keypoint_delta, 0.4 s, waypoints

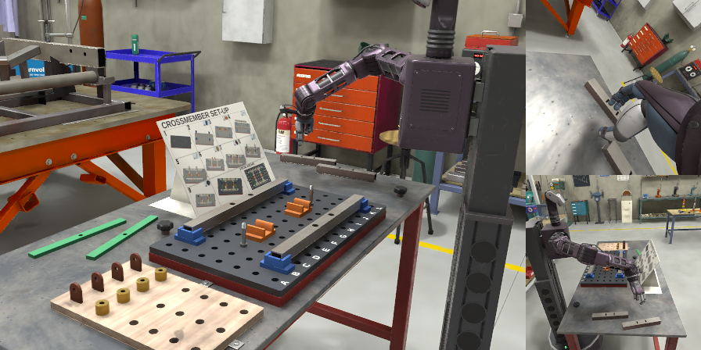R 150 496 1963, 0 100 -1, 7 0 100, 40, tips 13 13 104, 20 66 105, 5 66 106, -8 33 56, -18 33 50. Base. Camera 588, 1 31 95, 100 -3 0

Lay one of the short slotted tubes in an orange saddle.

R537531572486500503515499497t500500500i500500500m500500500r500500500l500500499 B500500500
